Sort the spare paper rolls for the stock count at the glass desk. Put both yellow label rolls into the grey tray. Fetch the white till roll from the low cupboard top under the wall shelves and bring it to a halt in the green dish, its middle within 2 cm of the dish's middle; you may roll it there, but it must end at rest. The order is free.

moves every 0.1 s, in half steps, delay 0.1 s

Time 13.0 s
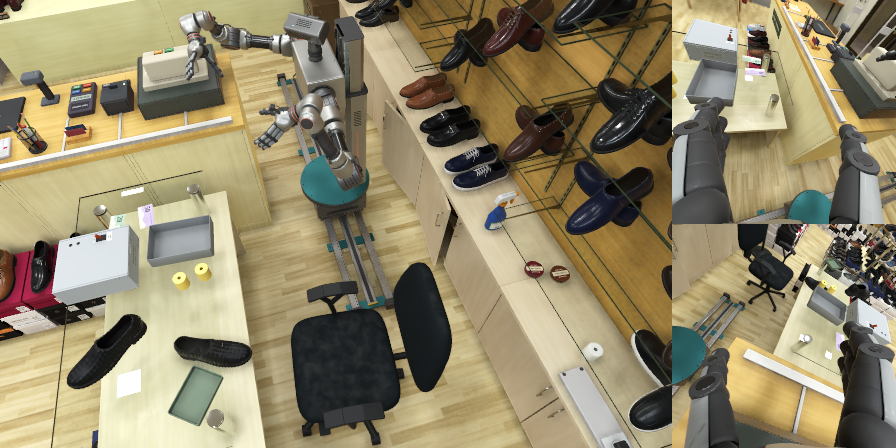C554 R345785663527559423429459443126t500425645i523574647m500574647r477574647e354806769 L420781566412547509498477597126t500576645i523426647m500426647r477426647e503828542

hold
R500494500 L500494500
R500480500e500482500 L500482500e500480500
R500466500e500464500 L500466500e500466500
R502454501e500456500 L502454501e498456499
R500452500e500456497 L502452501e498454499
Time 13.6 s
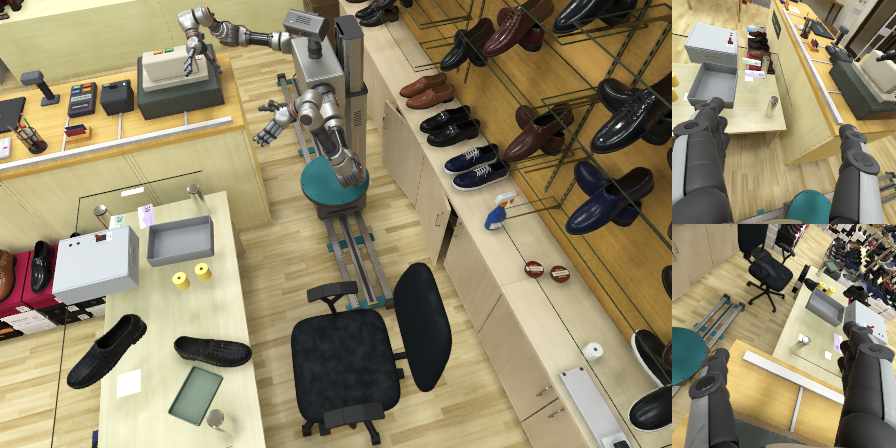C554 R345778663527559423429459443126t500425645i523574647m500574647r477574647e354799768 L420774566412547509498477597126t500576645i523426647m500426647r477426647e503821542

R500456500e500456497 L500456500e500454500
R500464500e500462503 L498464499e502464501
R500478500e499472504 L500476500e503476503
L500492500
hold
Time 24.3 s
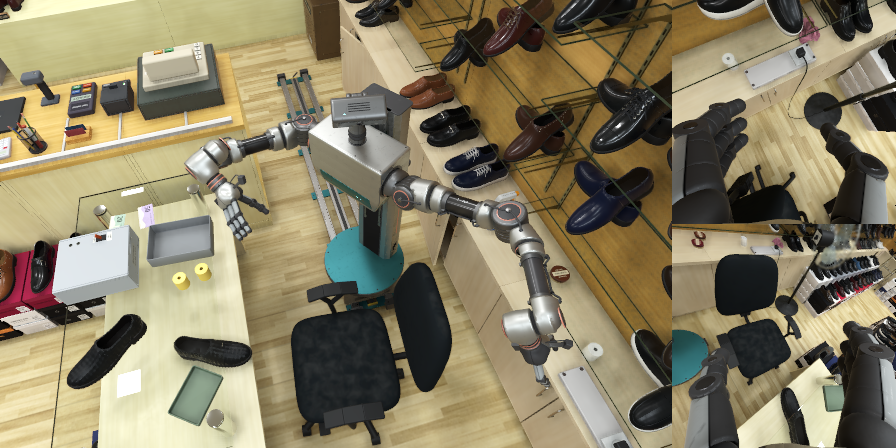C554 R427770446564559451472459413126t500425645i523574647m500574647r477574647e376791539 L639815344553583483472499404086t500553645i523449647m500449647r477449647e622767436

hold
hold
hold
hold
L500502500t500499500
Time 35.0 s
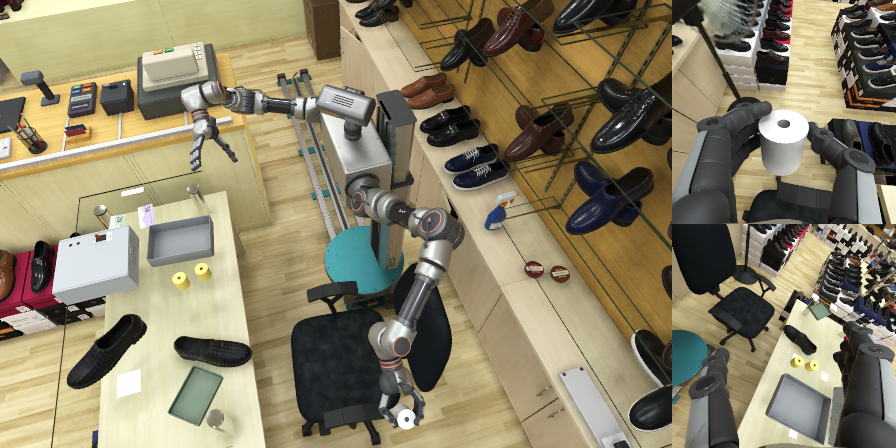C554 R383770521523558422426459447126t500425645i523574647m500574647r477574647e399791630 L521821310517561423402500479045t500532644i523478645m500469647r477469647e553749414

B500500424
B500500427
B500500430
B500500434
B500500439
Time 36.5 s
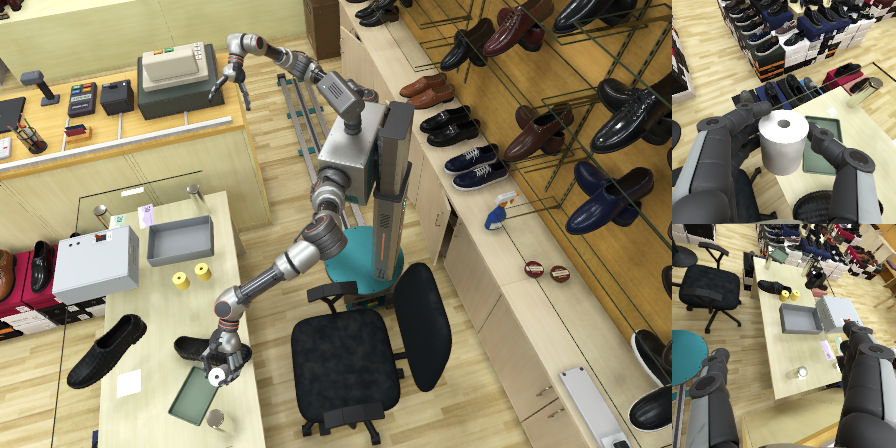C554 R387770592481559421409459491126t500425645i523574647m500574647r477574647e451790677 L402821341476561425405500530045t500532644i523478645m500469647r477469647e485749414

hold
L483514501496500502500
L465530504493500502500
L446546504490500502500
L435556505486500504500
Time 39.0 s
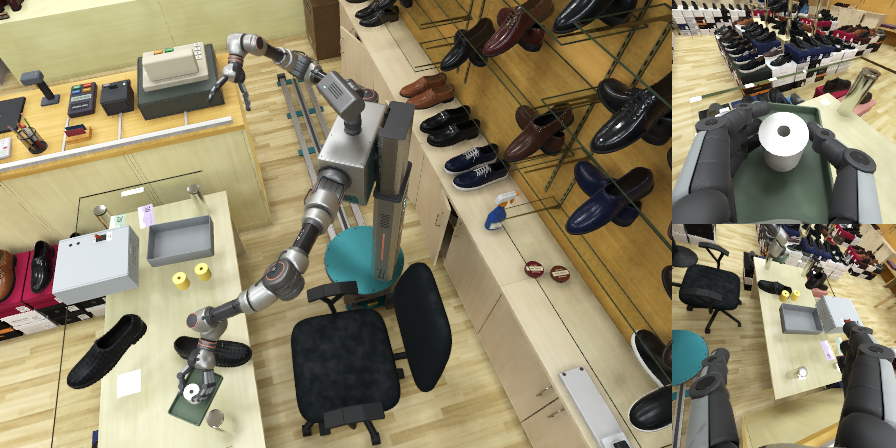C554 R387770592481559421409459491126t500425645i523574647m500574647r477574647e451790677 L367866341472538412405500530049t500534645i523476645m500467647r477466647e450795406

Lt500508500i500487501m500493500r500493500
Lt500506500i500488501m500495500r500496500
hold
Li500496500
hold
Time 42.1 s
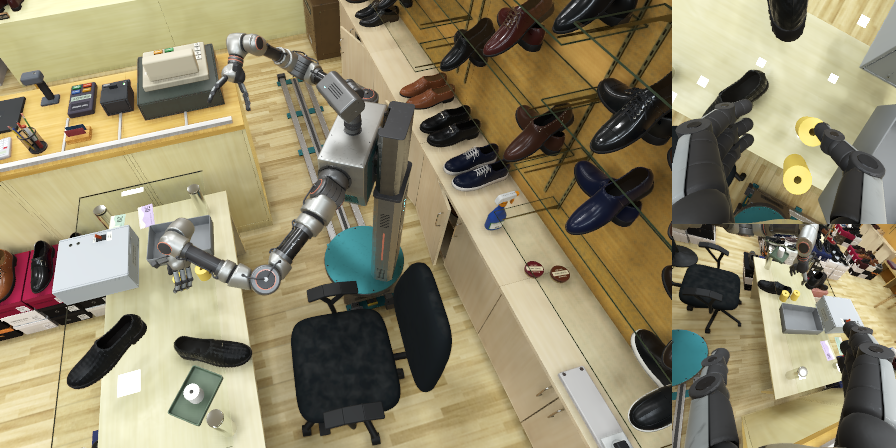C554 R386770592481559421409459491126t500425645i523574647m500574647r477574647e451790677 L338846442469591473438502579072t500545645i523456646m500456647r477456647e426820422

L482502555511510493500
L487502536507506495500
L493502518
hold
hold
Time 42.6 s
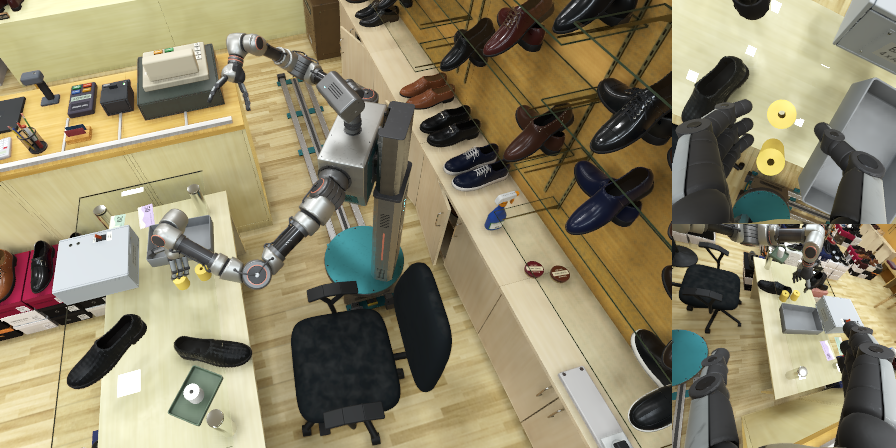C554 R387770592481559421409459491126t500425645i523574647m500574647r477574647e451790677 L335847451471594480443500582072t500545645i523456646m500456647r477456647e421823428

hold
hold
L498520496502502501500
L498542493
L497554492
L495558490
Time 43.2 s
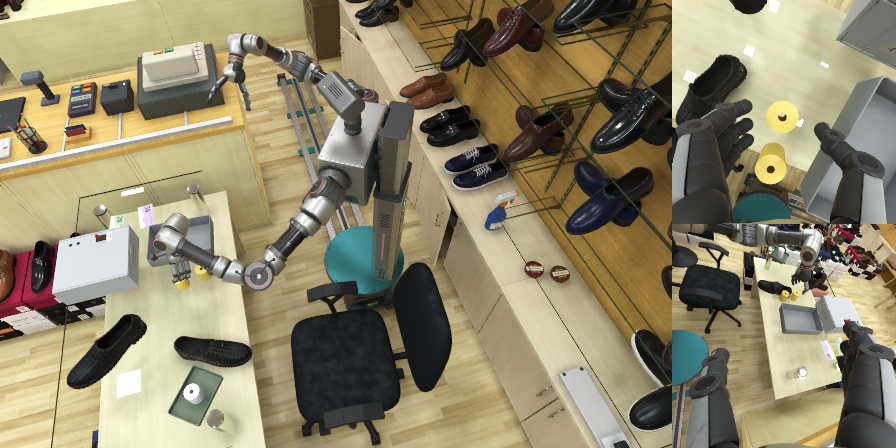C554 R387770592481559421409459491126t500425645i523574647m500574647r477574647e451791677 L334855450471594481444499583072t500545645i523456646m500456647r477456647e423825426

L495558493
L495552496t500497500i500503500m500503500r500502500
L495542496t500492500i500508500m500508500r500508500
L497534497t500488500i500512500m500512500r500511500
L498518499t500488500i500512500m500512500r500512500
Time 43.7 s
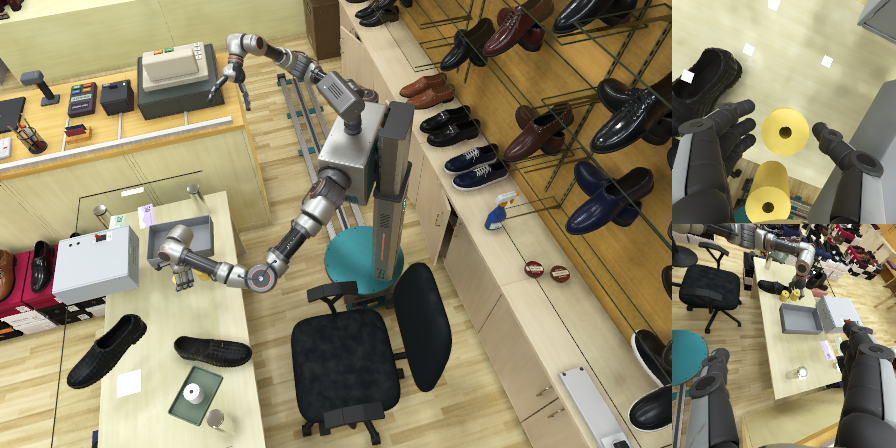C554 R387770592481559421409459491126t500425645i523574647m500574647r477574647e451791677 L333868449471594481443499583059t500539645i523463647m500463647r477462647e425829426

L500506500t500488500i500512500m500512500r500512500
Lt500498500i500501500m500502500r500502500
Lt500494499i500501500m500503499r500501499
Lt500490497i500502499m500506498r500502498
Lt500488497i500504499m500508498r500504499
Lt500487497i500506499m500511498r500506499
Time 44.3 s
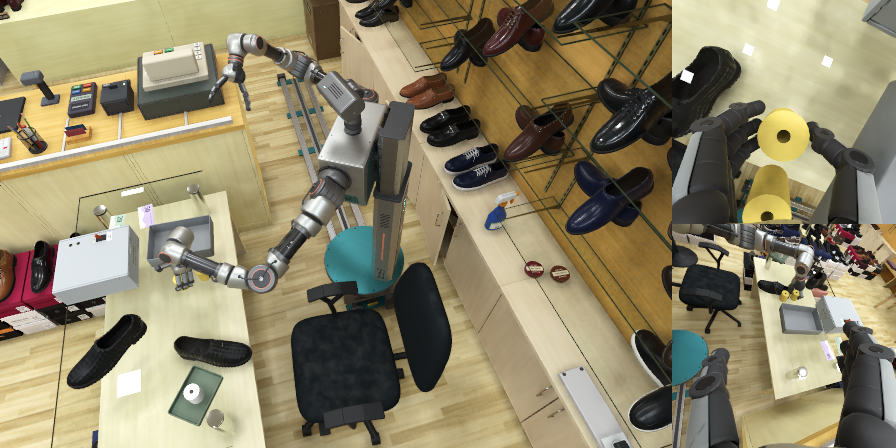C554 R386770592481559421409459491126t500425645i523574647m500574647r477574647e451791677 L333869449471594481444499583046t500531645i523472646m500467647r477471646e425829426

Lm500512498r500506499
L500496500m500513498r500507499
L500480500
L500458500i500501500e492492503
L500436500e488486505
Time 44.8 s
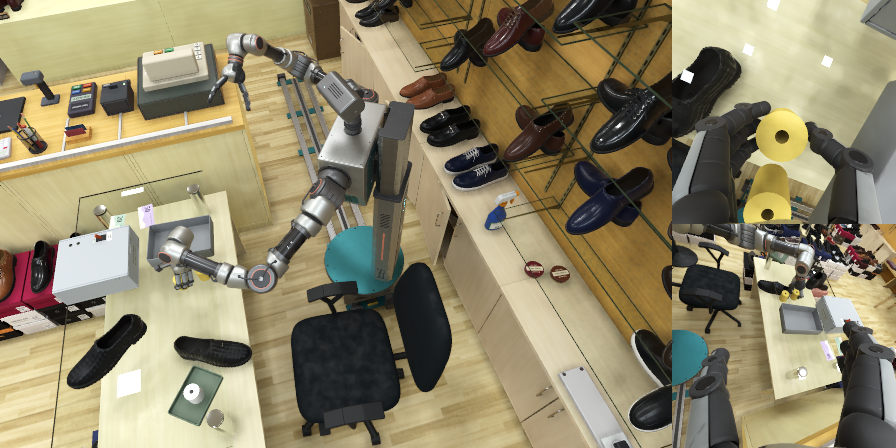C554 R386770592481559421409459491126t500425645i523574647m500574647r477574647e451790677 L333865449471594481444499583045t500530644i523477646m500467647r477471646e424828426

L498422506
L488428527
L476446550e456484536
L466472571500500500500e450486547
L461492583e450488552
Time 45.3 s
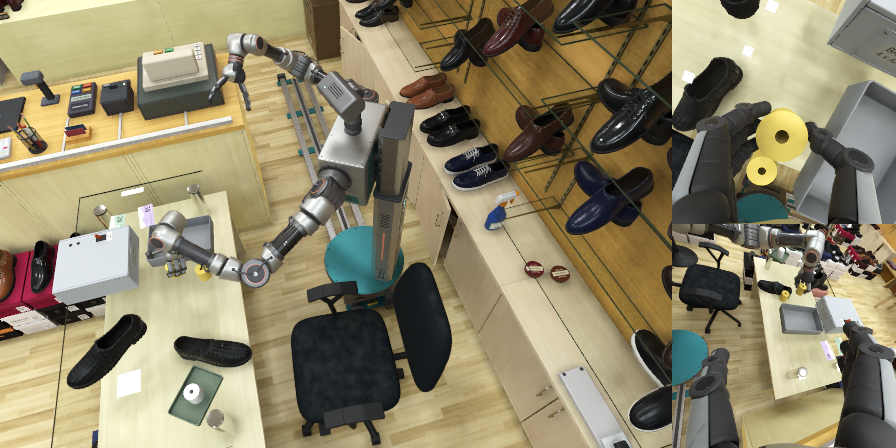C554 R387770592481559421409459491126t500425645i523574647m500574647r477574647e451790677 L329848457470594481444499583045t500530644i523477645m500467647r477471646e415823434

L459500588500500503500e452490556
L459502588e454486558
L460502587e457484560
L460502584e460488566
L464502577500502503500e465480557
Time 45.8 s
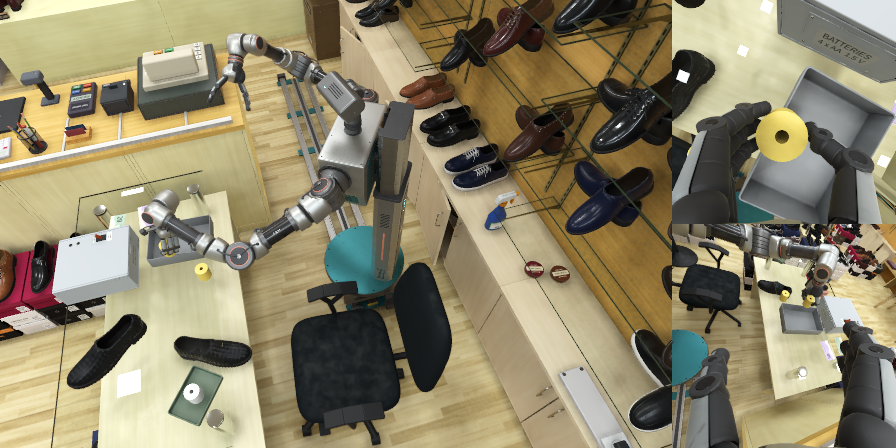C554 R386770592481559421409459491126t500425645i523574647m500574647r477574647e451790677 L318849481470593481444499583045t500530644i523477645m500467647r477471646e402819451

L471502565e473482548
L480500546e480490538
L486500532
L493500518
hold
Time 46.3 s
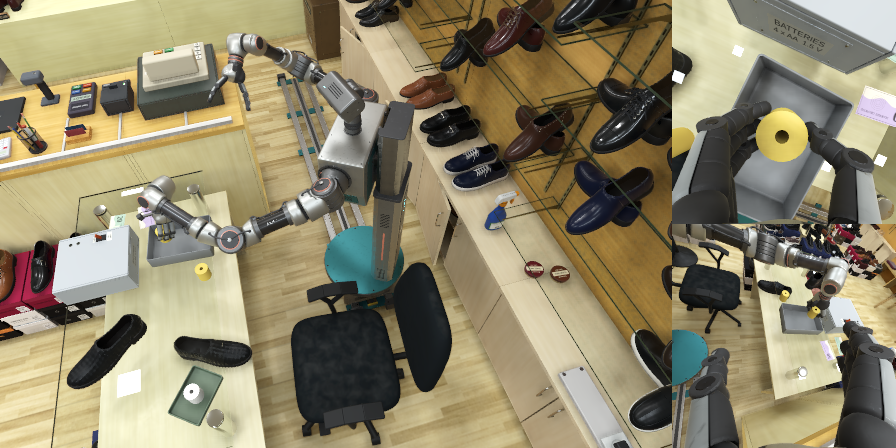C554 R386770592481559421409459491126t500425645i523574647m500574647r477574647e451790677 L311849495469593481444498583045t500530644i523477645m500467647r477471646e397816461

hold
hold
hold
L500520500
L500542500
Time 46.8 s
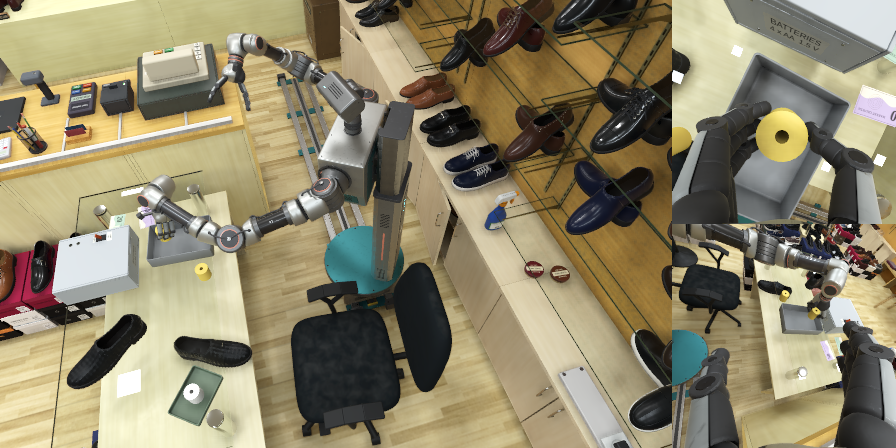C554 R387770592481559421409459491126t500425645i523574647m500574647r477574647e451790677 L311849495468593481444498583045t500530644i523477645m500467647r477471646e397817461

L498556499499498502500
L498558499
L500546500
L502534501
L500526500
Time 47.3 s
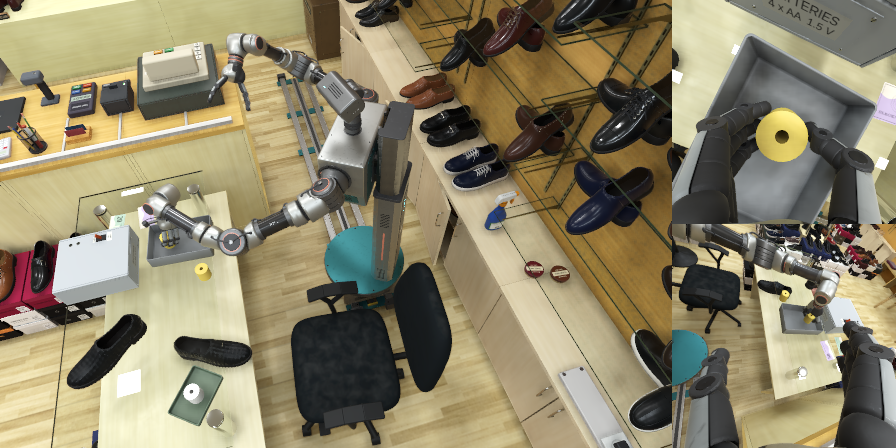C554 R386770592481559421409459491126t500425645i523574647m500574647r477574647e451790677 L311864495468593480444498583045t500530644i523477645m500467647r477471646e398823460

L500522500t500492498m500510498r500505499
L500512500t500497500m500503500r500502500
Lt500501500i500499500m500499500r500499500
Lt500501500i500498500
Lt500501500i500497500m500498500r500498500
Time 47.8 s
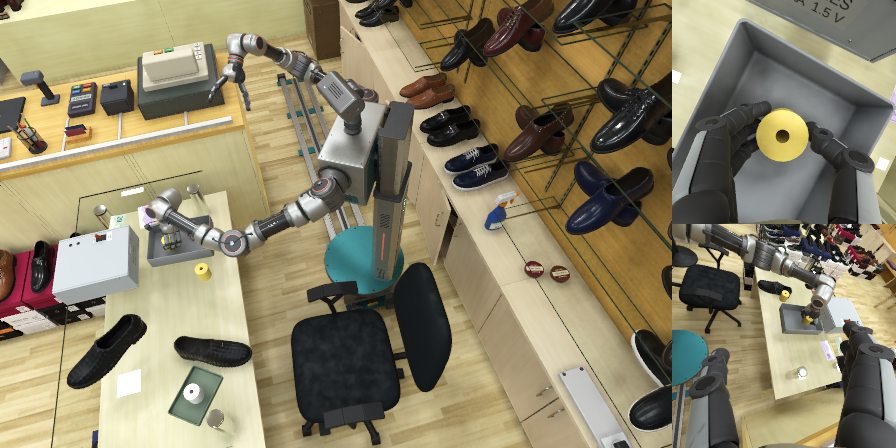C554 R387770592481559421409459491126t500425645i523574647m500574647r477574647e451790677 L311867495468593480444498583048t500532645i523477646m500466647r477470646e399824460

Lt500502500i500497500m500498500r500497500
Lt500506500i500492500m500495500r500494500
Lt500510500i500486501m500492500r500491500
Lt500508500m500495500r500492500
Lm500498499
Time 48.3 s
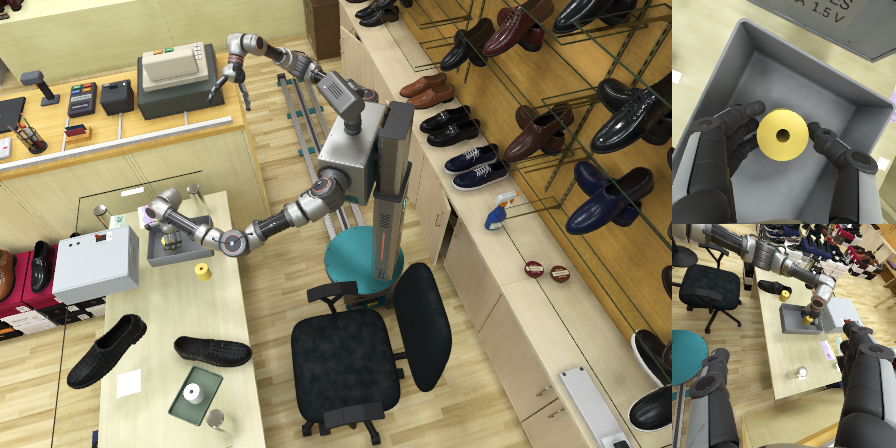C554 R387770592481559421409459491126t500425645i523574647m500574647r477574647e451790677 L311867495468593480444498583061t500539645i523465646m500460647r477463646e399824460

Li500496500
hold
hold
hold
L500478500
L502454501t500503500i500497500m500498500r500497500
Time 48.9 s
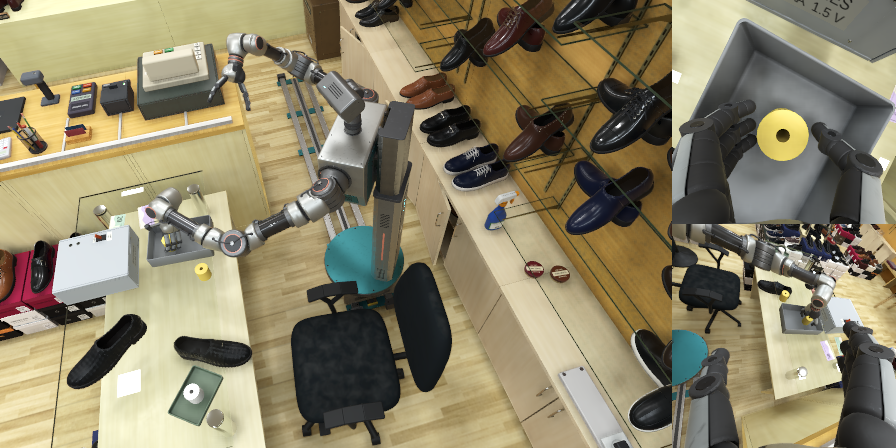C554 R386770592481559421409459491126t500425645i523574647m500574647r477574647e451790677 L311865495468593480444498583065t500542645i523460646m500459646r477460646e399823460

L502432501t500504500i500496500m500497500r500496500
L507420495501502498500
L529432475501510498500
L557456454500520497500
L573478442501524496500e548508412
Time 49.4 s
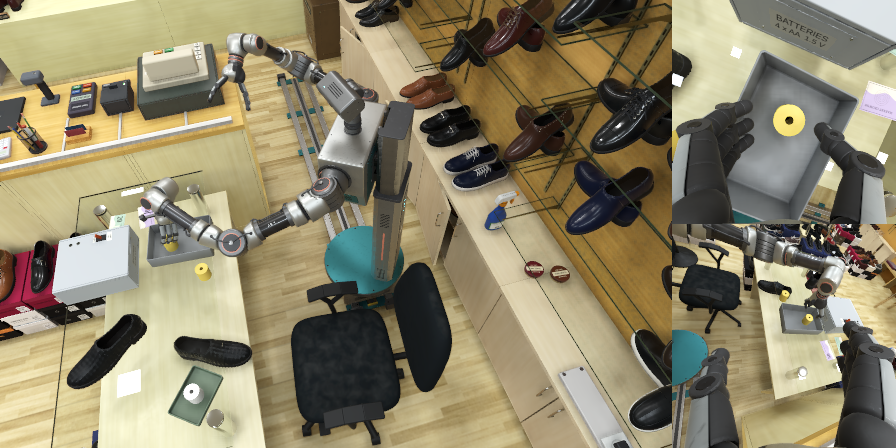C554 R386770592481558421409459491126t500425645i523574647m500574647r477574647e451791677 L318848490467593483450498587071t500545645i523456646m500457646r477456646e401817451

L579492436501526496500
L579500436498528496500
L580500437500528494500
L581500435501526496500
L580500437501526496500
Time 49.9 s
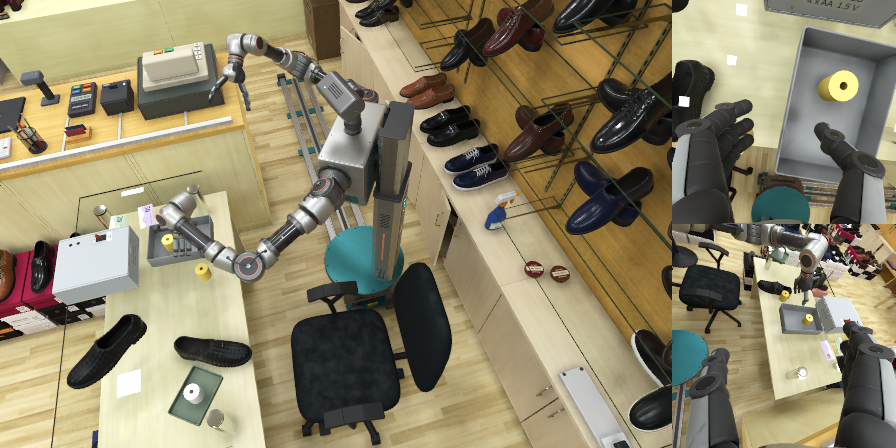C554 R386770592481558421409459491126t500425645i523574647m500574647r477574647e451791677 L340847473466594491474500597071t500545645i523456646m500457646r477456646e420815426

L572500443501524496500
L563500451501522496500
L547500464501516496500
L529500475500510497500
L513500488500506497500
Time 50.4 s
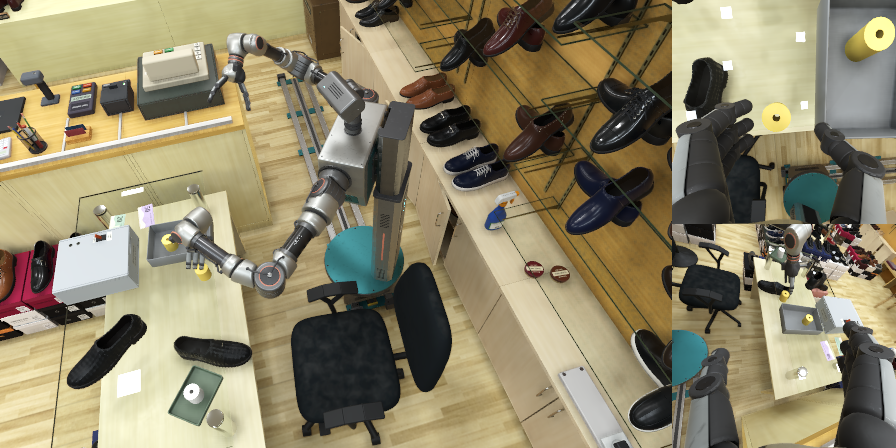C554 R387770592481558421409459491126t500425645i523574647m500574647r477574647e451791677 L355846461467594497491500600071t500545645i523456646m500457646r477456646e438806412

L504500495
hold
hold
L498522499
L496546499
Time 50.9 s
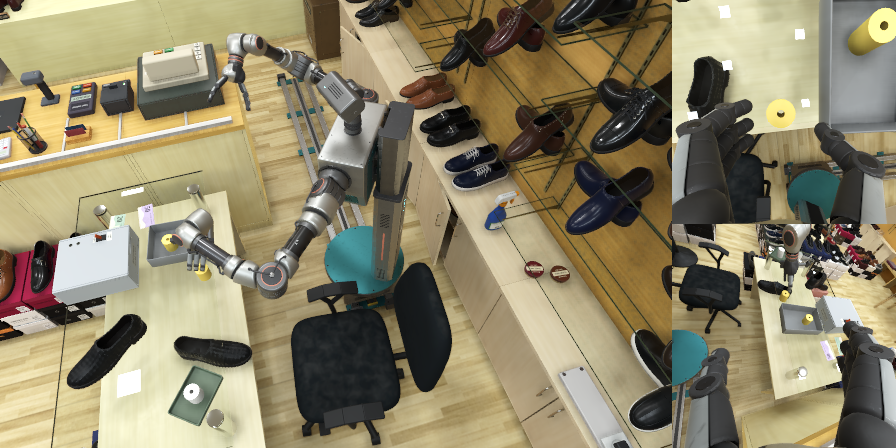C554 R387770592481559421409459491126t500425645i523574647m500574647r477574647e451791677 L355848460468595497492500600071t500545645i523456646m500457646r477456646e439805411

L494558498
L493560496
L494558498
L496554499t500497500i500503500m500503500r500503500
L496544499t500491500i500509500m500509500r500509500
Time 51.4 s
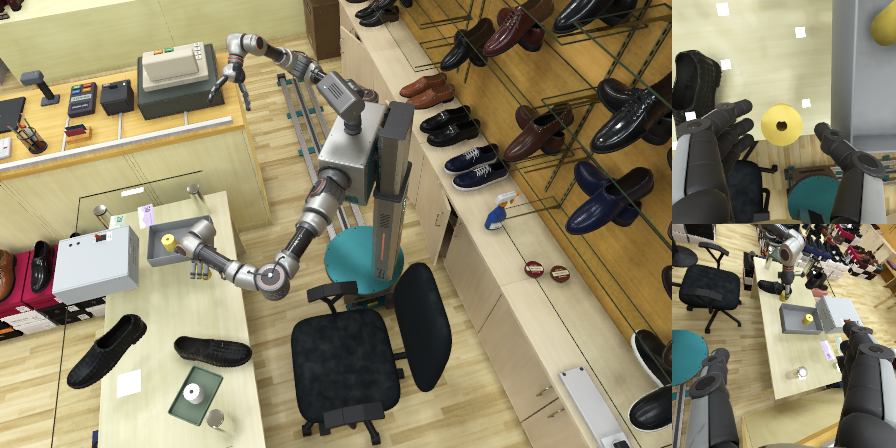C554 R387770592481559421409459491126t500425645i523574647m500574647r477574647e451791677 L354864460468595497492500600070t500545645i523457646m500457646r477457646e439808412

L496534499t500488500i500512500m500512500r500512500
L497518500t500488500i500512500m500512500r500512500
Lt500488500i500512500m500511500r500512500
Lt500498500i500501500m500501500r500501500
Lt500495498i500500499m500503499r500500499
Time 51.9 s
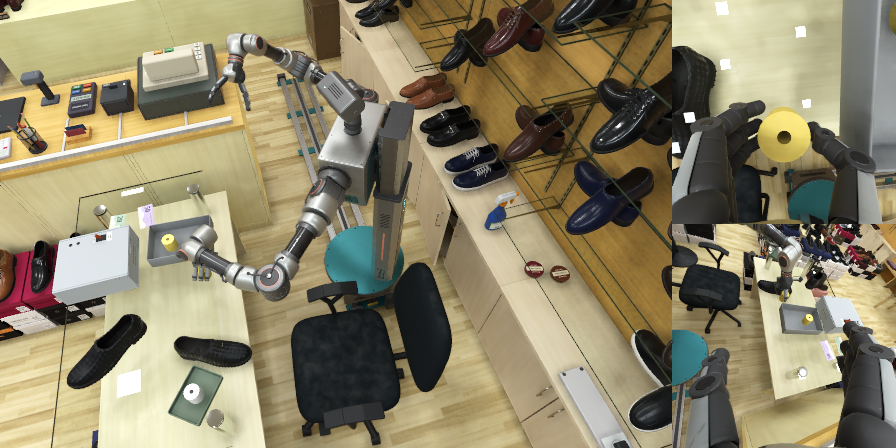C554 R387770592481559421409459491126t500425645i523574647m500574647r477574647e451791677 L353869460468595497492500600048t500533645i523472647m500468647r477472647e438810412

Lt500490497i500501499m500506498r500501499
Lt500489497i500503499m500507498r500503499
Lt500488497i500505499m500511498r500506499
Lt500489498m500512498
L500496500i500503500m500513498r500507499
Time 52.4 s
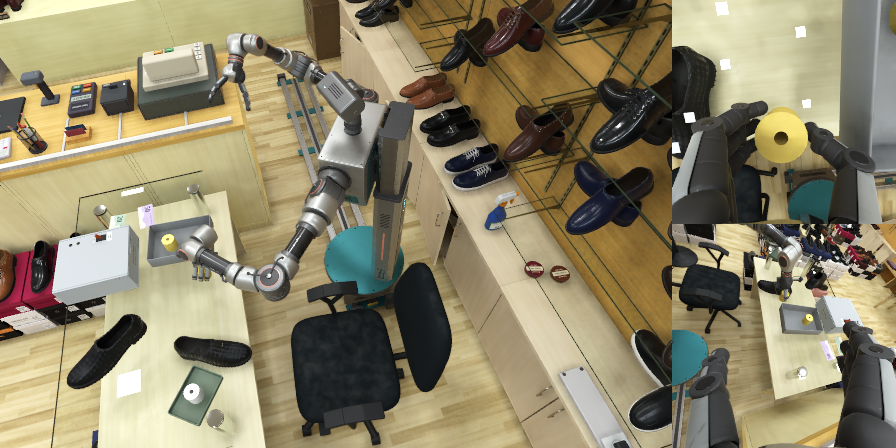C554 R387770592481559421409459491126t500425645i523574647m500574647r477574647e451791677 L353869460468595497492500600046t500530644i523475645m500467646r477471646e438810412

L500478500i500502500
L500456500t500489498
L501432498
L499420504
L487430531
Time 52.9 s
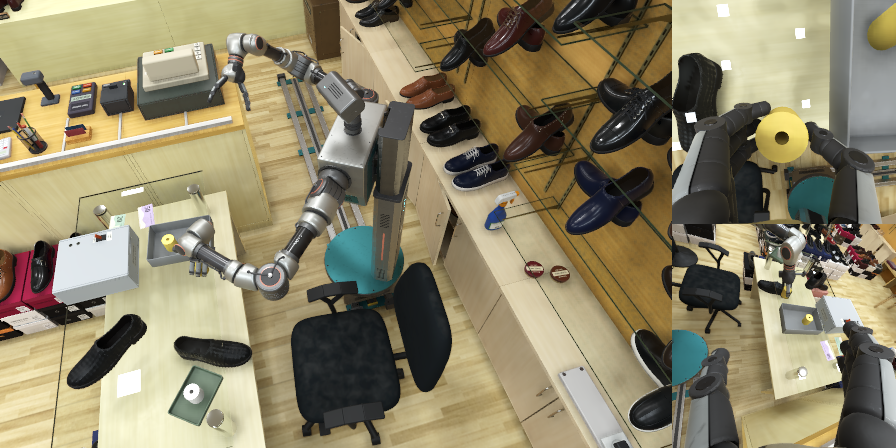C554 R387770592481559421409459491126t500425645i523574647m500574647r477574647e451791677 L353855460468595498492500600046t500531644i523476645m500467647r477472646e438807412

L474452559500498500500
L464476580
L459496591500500503500
L459502594
L462502591
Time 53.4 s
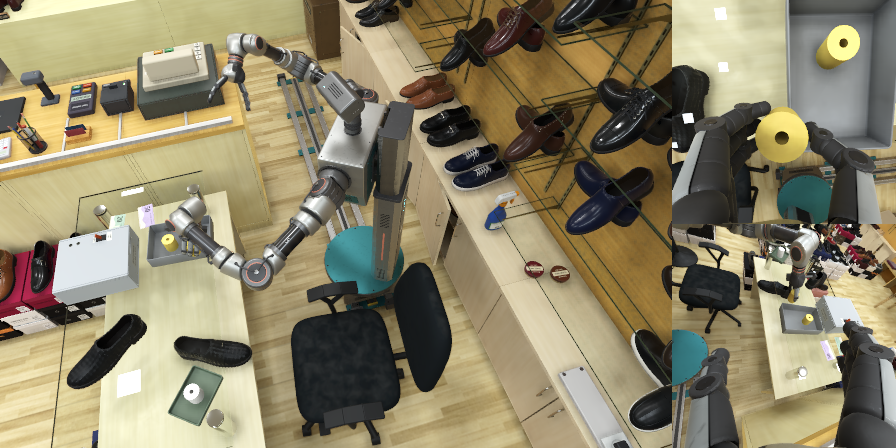C554 R386770592481559421409459491126t500425645i523574647m500574647r477574647e451790677 L343849482467594498492499600046t500531645i523476645m500467647r477472646e419818427

L465502581
L469502571
L477502554500500503500
L486500535
L494500516
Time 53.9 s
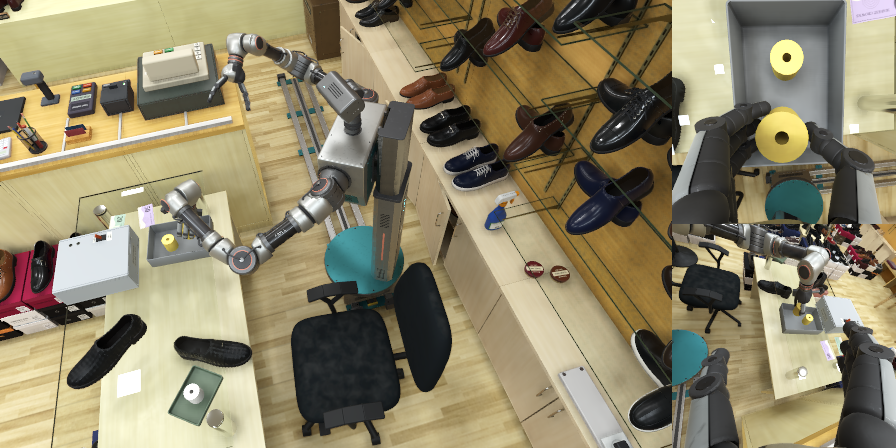C554 R386770592481559421409459491126t500425645i523574647m500574647r477574647e451790677 L336849499466594497491500600046t500531645i523476645m500467647r477472646e408821441

hold
hold
L500498500
L500502500
L500520500
L500542500
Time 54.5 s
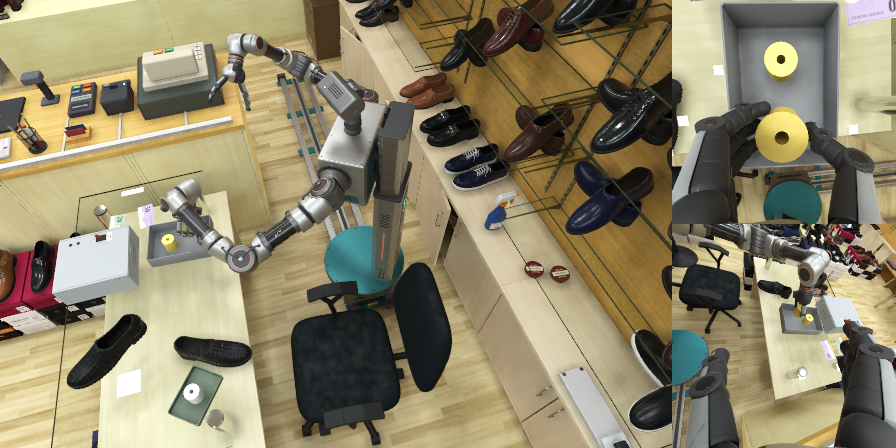C554 R387770592481559421409459491126t500425645i523574647m500574647r477574647e451791677 L336850499466594498491499600046t500531645i523476645m500467647r477472646e408822442

L500556500
L500558500
L500548500
L502534501500502500500
L502526501
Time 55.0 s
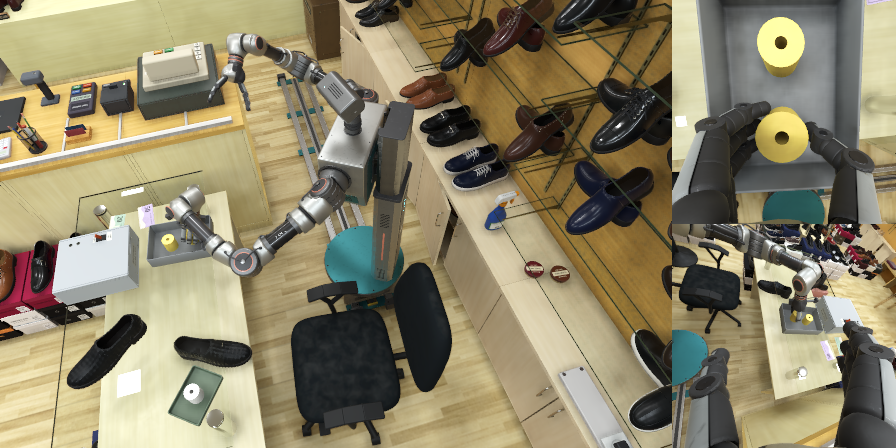C554 R386770592481559421409459491126t500425645i523574647m500574647r477574647e451791677 L336864499466594498492500600046t500531645i523476645m500467647r477472646e410827441

L500520500t500491498m500509498r500504499
L500512500t500497500m500503500r500501500
Lt500501500i500499500m500499500r500499500
Lt500501500i500498500m500499500r500499500
Lt500502500i500497500m500498500r500498500
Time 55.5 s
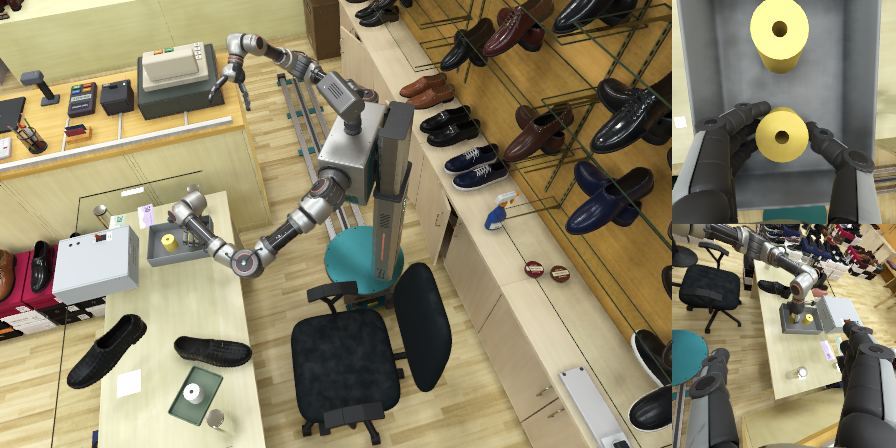C554 R387770592481559421409459491126t500425645i523574647m500574647r477574647e451791677 L336868500466594498492500600049t500532645i523476645m500466647r477471646e411828441

Lt500502500i500497500m500498500r500498500
Lt500506500i500492501m500495500r500494500
Lt500509500i500487501m500492500r500491500
Li500488501m500495500r500492500
Lm500498500
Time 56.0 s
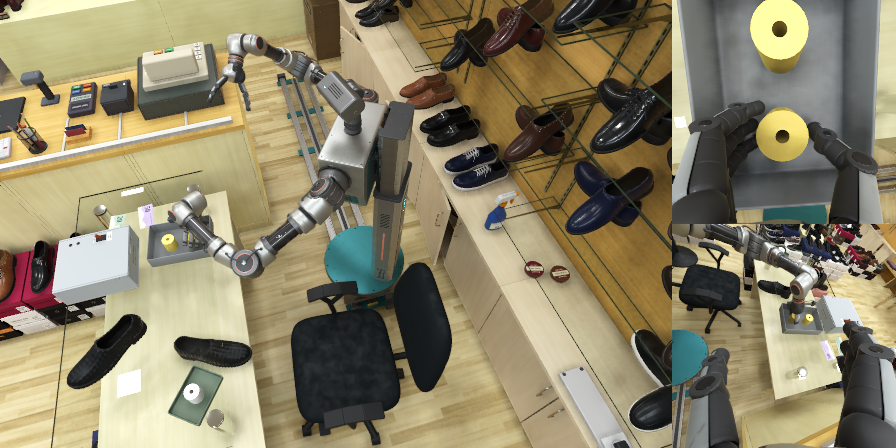C554 R387770592481559421409459491126t500425645i523574647m500574647r477574647e451791677 L336868500466594498492500600061t500539645i523465646m500460647r477463646e411828441

hold
Lt500501500i500498500
hold
hold
L500480500
L501460498t500503500i500497500m500498499r500497500
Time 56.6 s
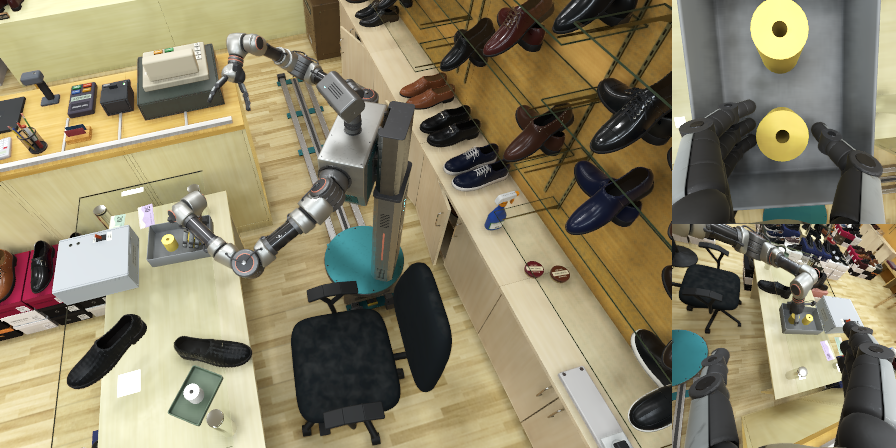C554 R386770592481559421409459491126t500425645i523574647m500574647r477574647e451791677 L336866500466594498492500600065t500542645i523460646m500459647r477460646e411827441

L508442499497498500500t500504500i500496500m500497499r500496500
L516428500m500497500
L524420499
L530420499
L531428498
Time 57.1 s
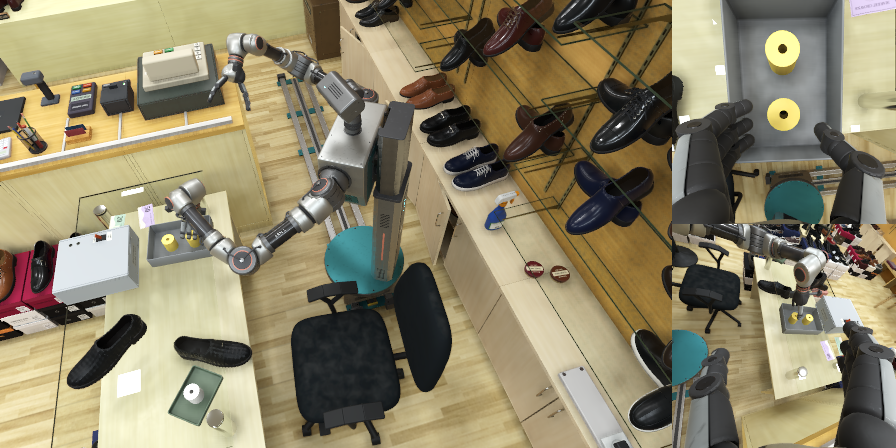C554 R387770592481559421409459491126t500425645i523574647m500574647r477574647e451791677 L341846499466594497491501600072t500545645i523456646m500456647r477457646e409820440

L527440499
L518456500
L513470500e498476496
L507484501e501478493
hold
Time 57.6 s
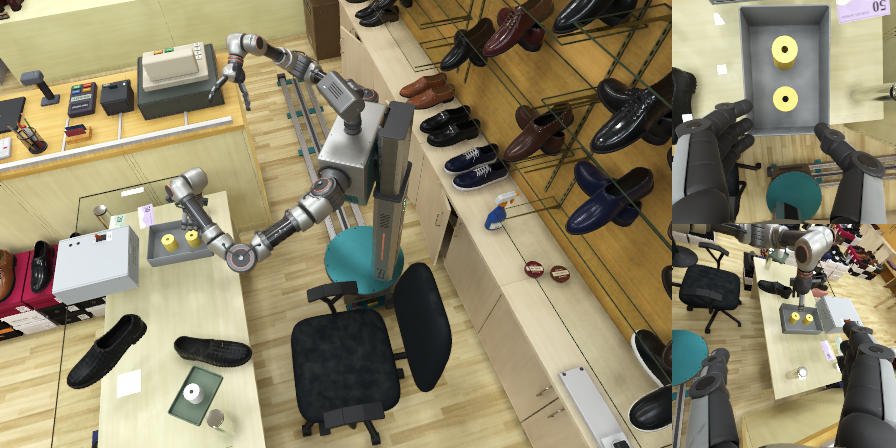C554 R387770592481559421409459491126t500425645i523574647m500574647r477574647e451790677 L346835499466594496491501600072t500545645i523456646m500456647r477457646e409813438

hold
hold
hold
hold
hold
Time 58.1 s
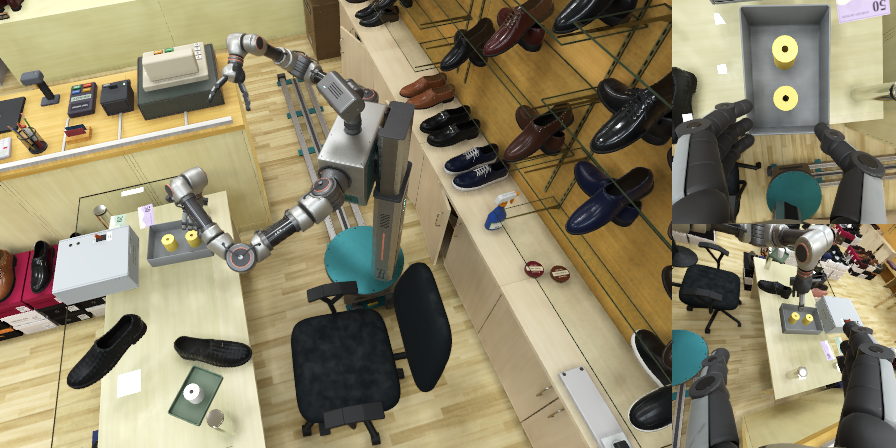C554 R387770592481559421409459491126t500425645i523574647m500574647r477574647e451790677 L346835499466594496491501600072t500545645i523456646m500456647r477457646e409813438

hold
hold
hold
hold
hold
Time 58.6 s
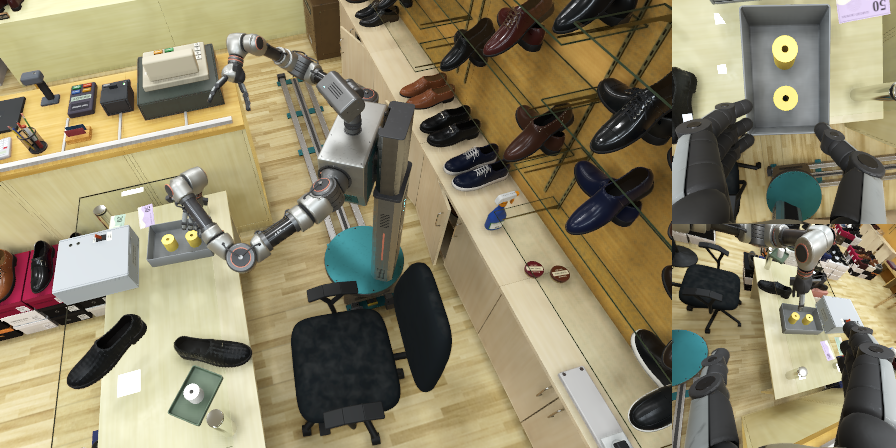C554 R387770592481559421409459491126t500425645i523574647m500574647r477574647e451790677 L346835499466594496491501600072t500545645i523456646m500456647r477457646e409813438

done
